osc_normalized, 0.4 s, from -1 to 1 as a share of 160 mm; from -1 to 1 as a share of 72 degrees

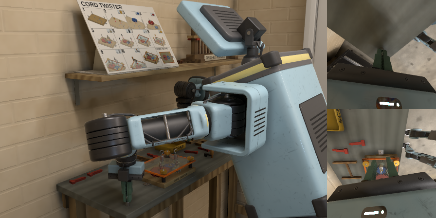R 422 -79 128, 0 0 -100, -98 -20 0, 28. L 368 328 29, 0 0 -100, -86 -50 0, 3. Base. Camera -363 1039 540, 61 -76 -21, -78 -63 -1

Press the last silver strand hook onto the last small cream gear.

[-0.029, -0.432, -0.019, 0.003, -0.001, 0.436, 0.48, 0.000, 0.000, 0.000, 0.000, 0.000, 0.000, 1.00, 0.000, 0.000, 0.000]
